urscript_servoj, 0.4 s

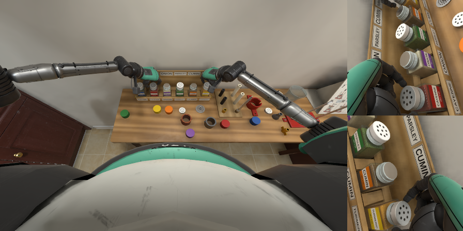R joints 31 45 -48 97 39 -51 -3, 518 -195 917, 16 -21 -96, 76 65 -1, 30, tips 14 16 124, 15 78 125, 6 44 67, -10 42 59, -22 41 54. L joints 76 44 -104 90 76 -26 -25, 518 117 918, 26 11 -96, -34 94 2, 30, tips 14 -16 124, 14 -78 125, 6 -44 67, -10 -42 60, -22 -41 53. Torso joints 396. Base. Head 0 63. Camera 68 0 1434, 44 0 -90, 0 -100 0
servoj([0.5405, 0.7933, -0.8316, 1.7009, 0.6733, -0.8859, -0.0543]) # right
rq_move(176) # right
set_thumb([0.014, 0.016, 0.124]) # right
set_index([0.015, 0.078, 0.125]) # right
set_middle([0.006, 0.044, 0.067]) # right
set_ring([-0.010, 0.042, 0.059]) # right
set_little([-0.022, 0.041, 0.054]) # right
servoj([1.3181, 0.7751, -1.8231, 1.5753, 1.3336, -0.4575, -0.4337]) # left
rq_move(176) # left
set_thumb([0.014, -0.016, 0.124]) # left
set_index([0.014, -0.078, 0.125]) # left
set_middle([0.006, -0.044, 0.067]) # left
set_ring([-0.010, -0.042, 0.060]) # left
set_little([-0.022, -0.041, 0.053]) # left
set_torso([0.396])
set_base([0.000, 0.000, 0.0000])
set_head([-0.0016, 1.1000])

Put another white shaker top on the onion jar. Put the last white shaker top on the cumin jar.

servoj([0.5503, 0.8097, -0.8210, 1.7320, 0.6890, -0.9130, -0.0503]) # right
rq_move(168) # right
set_thumb([0.015, 0.013, 0.124]) # right
set_index([0.015, 0.080, 0.125]) # right
set_middle([0.006, 0.044, 0.074]) # right
set_ring([-0.010, 0.040, 0.064]) # right
set_little([-0.021, 0.039, 0.059]) # right
servoj([1.3311, 0.7859, -1.8173, 1.5942, 1.3345, -0.4729, -0.4279]) # left
rq_move(166) # left
set_thumb([0.014, -0.014, 0.124]) # left
set_index([0.014, -0.080, 0.125]) # left
set_middle([0.006, -0.044, 0.073]) # left
set_ring([-0.010, -0.041, 0.064]) # left
set_little([-0.022, -0.040, 0.058]) # left
set_base([0.000, 0.000, 0.0001])
